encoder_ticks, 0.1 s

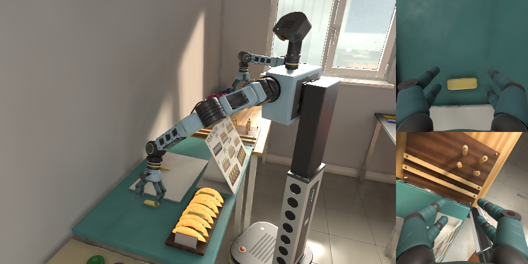R joints 91 52 -81 108 -86 99 8, 454 -199 1147, 0 0 -100, -67 -74 0, 53, tips 19 -35 131, 19 35 131, -19 35 131, -19 -35 131. L joints 52 87 -94 73 -105 54 19, 295 682 884, -12 34 -93, 94 34 0, 79, tips 19 48 131, 19 -47 131, -19 -48 131, -19 48 131. Torso joints 824. Base. Camera -494 1212 1629, 62 -66 -42, -72 -69 1
3081,2639,1127,3274,1064,3172,2142,53,19,-35,131,19,35,131,-19,35,131,-19,-35,131,2638,3034,983,2881,857,2658,2260,79,19,48,131,19,-47,131,-19,-48,131,-19,48,131,824,0,0,2048

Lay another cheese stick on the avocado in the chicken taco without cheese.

3081,2638,1127,3274,1064,3172,2142,54,19,-35,131,19,35,131,-19,35,131,-19,-35,131,2637,3096,990,2929,917,2592,2018,80,19,48,131,19,-47,131,-19,-48,131,-19,48,131,824,0,0,2048
